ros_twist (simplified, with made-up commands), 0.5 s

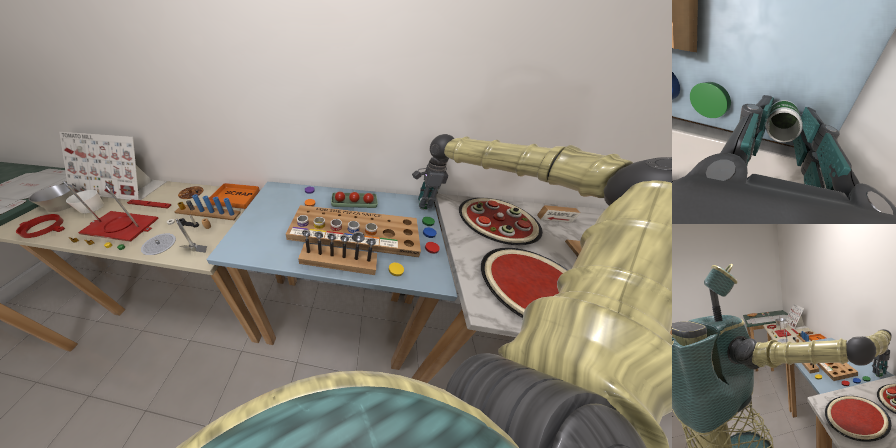R 684 -703 37, 0 0 -100, 82 -57 0, 39. Base. Head -24 41. Camera 127 -40 591, 69 -30 -66, -41 -91 0

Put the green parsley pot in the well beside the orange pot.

twist: {linear: {x: -0.029, y: 0.067, z: 0.075}, angular: {x: 0.00, y: 0.00, z: 0.00}}
gripper: {position: 0.035}
cmd_vel: {linear: {x: 0.000, y: 0.000}, angular: {z: 0.000}}
head: {pan: 0.00, tilt: 0.00}
